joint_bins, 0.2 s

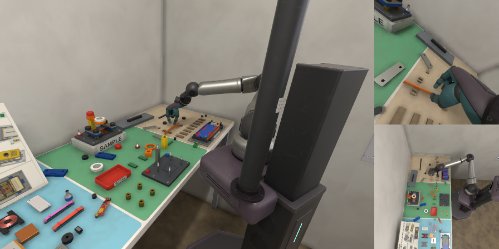R joints 54 75 82 103 -94 45 28, 588 40 50, 0 0 -100, 89 45 0, 5, tips 15 32 124, 16 61 125, 6 44 74, -10 40 66, -21 39 59. Torso joints 618. Base. Camera -301 518 487, 77 -50 -41, -52 -85 6

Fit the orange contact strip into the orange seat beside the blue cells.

127 132 122 128 121 123 131 13 128 128 128 128 128 128 128 128 128 128 128 128 128 128 128 128 128 128 128
